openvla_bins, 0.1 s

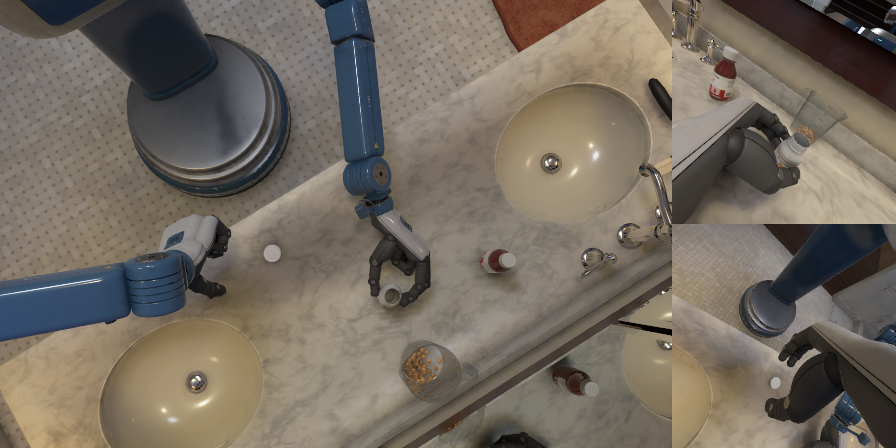R -246 86 1038, 31 38 87, -30 -83 47, 77, tips 21 17 177, 34 115 178, 9 116 178, -14 57 94, -30 55 85. L 129 158 1189, -23 91 35, -97 -26 3, 46, tips 22 -30 177, 33 -97 178, 9 -98 178, -14 -61 79, -31 -59 72. Camera 1247, 0 -9 -100

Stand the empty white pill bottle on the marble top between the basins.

128 128 128 128 128 128 144 128 128 128 128 128 128 128 128 128 128 128 128 128 128 128 128 128 128 128 128 128 85 129 129 127 128 127 128 128 127 128 128 128 128 128 128 128
